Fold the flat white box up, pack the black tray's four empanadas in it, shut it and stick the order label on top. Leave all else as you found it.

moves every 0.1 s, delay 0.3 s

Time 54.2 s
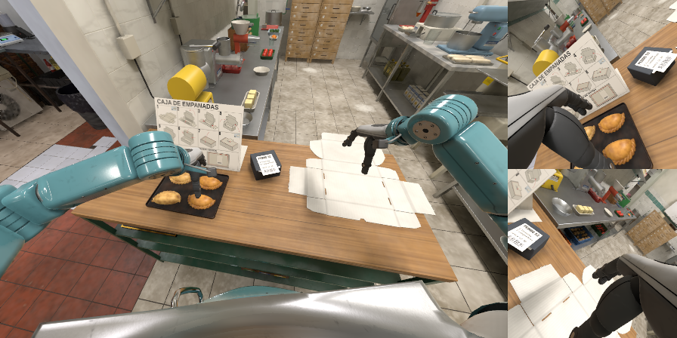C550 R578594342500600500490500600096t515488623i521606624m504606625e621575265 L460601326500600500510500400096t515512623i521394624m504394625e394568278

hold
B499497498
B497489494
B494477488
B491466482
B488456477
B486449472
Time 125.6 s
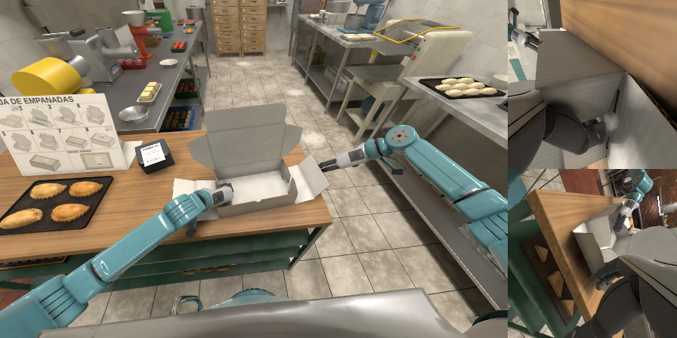C550 R574622357489588546402500478084t515497624i521597625m504595626e614576275 L468635338475565572404495472000t514460624i519448625m502449625e405602249

R474490498497493512500m500501500 L498507500
R475494499497493513500m500499500
R474500498497492515500
R475503499497492515500m500499500 Li500520490
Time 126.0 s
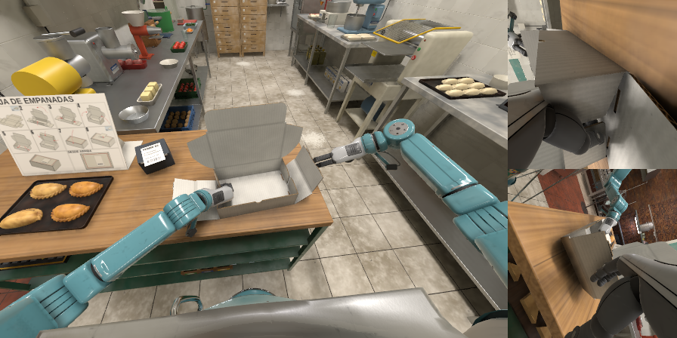C550 R564616355471587540407483469087t515497624i521597625m505601625e610577279 L469635338475565572404495472000t514460624i519448625m502449625e405602249

R476506499497493514500m500499500
R477508499497493512500
R478510498497494511500m499499500
R480510499498495509500m499499500 L499507500
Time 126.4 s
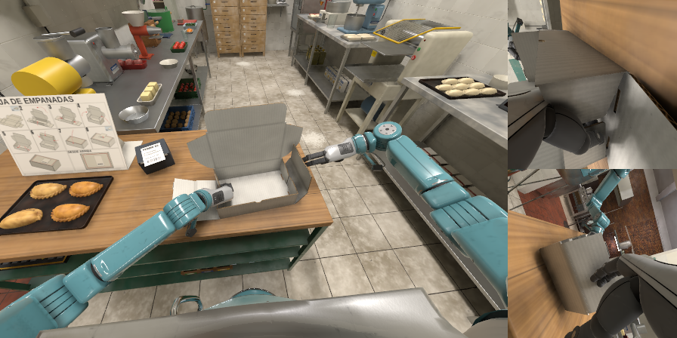C550 R552615354449580532417462460086t515497624i521597625m505599625e601582284 L468635338475565572404495472000t514460624i520448625m502449625e405602249

R487507500499497505500
Rm500499500
hold
hold
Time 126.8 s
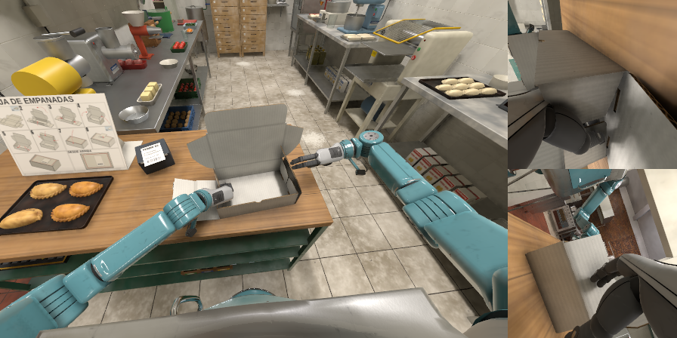C550 R543618353434571524427448455085t515497624i521597625m504598625e593584288 L468635338475565572404495472000t515460624i522448625m502449625e405602249

R499495499 L499506500
R497489497500501499500i500499500 L499505500
R495486497 L499504500
R493488497500501500500
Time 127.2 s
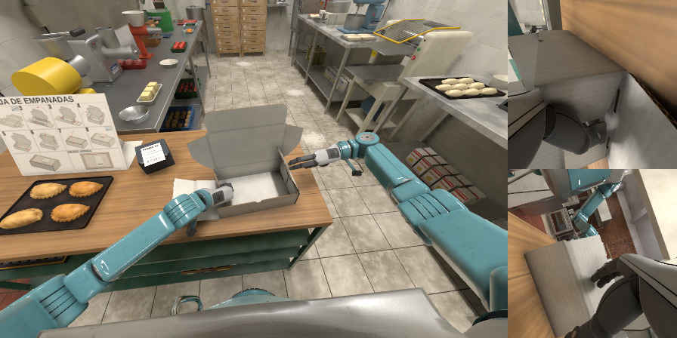C550 R542618353434571524427448455085t515497624i521596626m504597625e594584287 L468635338475565572404495472000t515460624i522448625m502449625e405602249

R489492498
R487497498500500501500i500502499
R486502497 L499505500
R486506497i500503499e498503499
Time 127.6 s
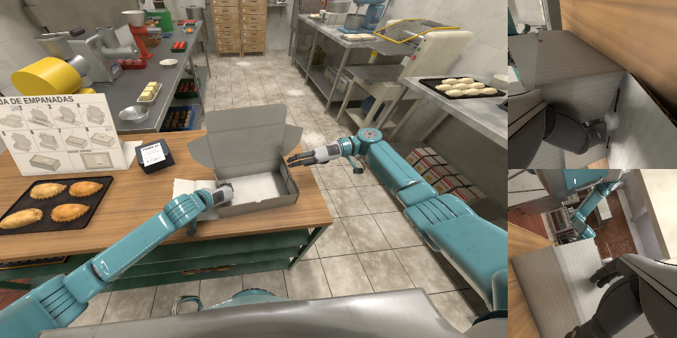C550 R540613351435572525427449456084t515497624i521595626m504597625e596585285 L468635338475565572404495472000t516460624i522448625m502449625e405602249

R486510497500500499500
R487511498i501503500
R489513498500501498500i501503500
R491513498501502497500
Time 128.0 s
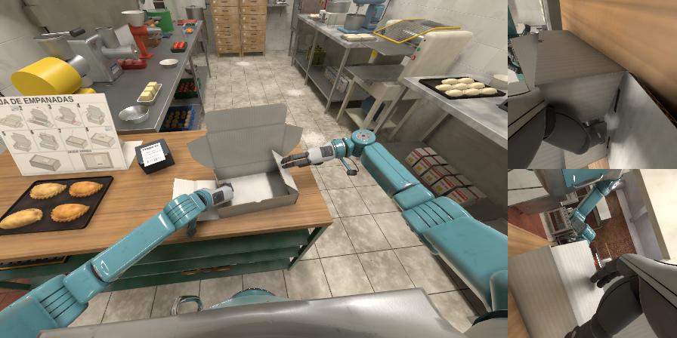C550 R534615350435572525427448456084t515497624i521596625m504597625e595586284 L468635338475565572404495472000t516460624i522448625m502449625e405602249

R495509498
hold
hold
R500501501i501499501 Lt508471486i497521489
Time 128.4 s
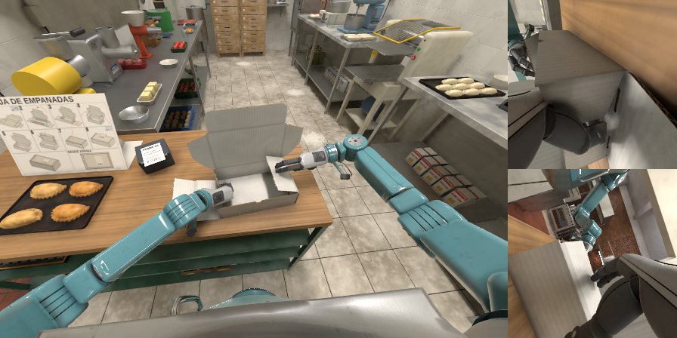C550 R530619349437573526425450456086t515497624i521598625m504597625e594588283 L468635338475565572404495472000t516460624i522448625m502449625e405602249

R499501500t500503500i500496501m500497500
R496502497500501497500t500509500i500489500m500491500 L499504500
R493503494501502495500t500512500i500488500m500488500 L499503500
R491503493501503494500t500505500i500489500m500495500
R492502493501503494500t500505500i501494500m500495500
